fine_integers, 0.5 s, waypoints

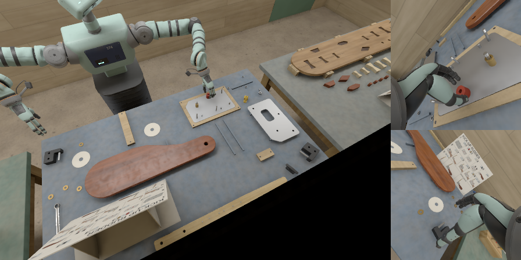R 461 -353 192, 0 0 -100, 98 20 0, 81, tips 13 -10 103, 18 89 104, 3 90 105. L 507 451 48, 1 0 -100, -97 -25 -1, 36, tips 13 -15 105, 20 -63 105, 5 -64 105. Base. Camera 1146 98 845, -48 20 -85, 42 91 -3
46133,-35342,19214,-19860,-24335,-42,8060,1270,-1046,10327,1780,8913,10422,341,8973,10524,50720,45064,4794,-24842,19177,-111,3635,1257,-1463,10463,2050,-6346,10538,522,-6371,10513,0,0,0

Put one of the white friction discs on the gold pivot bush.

46124,-35366,19209,-19860,-24335,-49,8060,1258,-1031,10331,1785,8895,10429,337,8960,10529,50697,45053,8965,-24857,19182,-101,3656,1268,-1472,10465,2047,-6353,10535,517,-6428,10506,-3,-2,5
